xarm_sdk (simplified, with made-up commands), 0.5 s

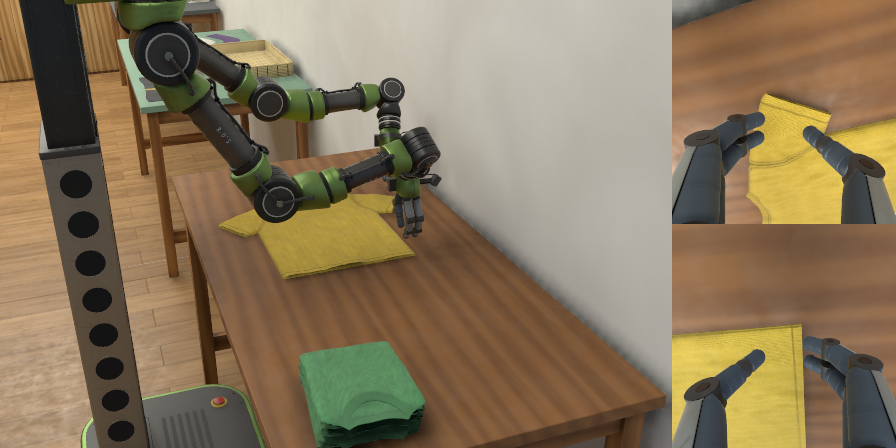R 615 -142 70, 0 0 -100, 0 -100 0, 41, tips 0 -30 146, 12 29 147, -12 29 147. L 689 147 70, 0 0 -100, -34 -94 0, 41, tips 0 30 145, 12 -29 147, -12 -29 147. Base. Camera -49 -1675 876, 27 86 -43, 95 -31 -3
right.set_servo_cartesian([614.8, -142.1, 69.5, 179.7, -0.1, 0.2])
right.set_gripper_position(277)
right.move_thumb(0.0, -29.6, 145.8)
right.move_index(11.5, 28.6, 146.7)
right.move_middle(-11.5, 28.6, 146.7)
left.set_servo_cartesian([689.1, 147.5, 69.6, -179.9, -0.2, -20.0])
left.set_gripper_position(279)
left.move_thumb(0.0, 29.6, 145.2)
left.move_index(11.5, -29.0, 146.6)
left.move_middle(-11.5, -29.0, 146.6)
base.move(0.0, 0.0, 0.0)

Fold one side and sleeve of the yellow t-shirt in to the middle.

right.set_servo_cartesian([615.1, -139.9, 58.4, 179.7, -0.1, 0.2])
right.set_gripper_position(278)
right.move_thumb(0.0, -29.8, 145.9)
right.move_index(11.5, 28.5, 146.9)
right.move_middle(-11.5, 28.5, 146.9)
left.set_servo_cartesian([690.0, 146.9, 58.7, -179.6, -0.4, -20.5])
left.set_gripper_position(283)
left.move_thumb(0.0, 29.8, 145.2)
left.move_index(11.5, -29.2, 146.1)
left.move_middle(-11.5, -29.2, 146.1)
base.move(0.1, 0.2, 0.0)
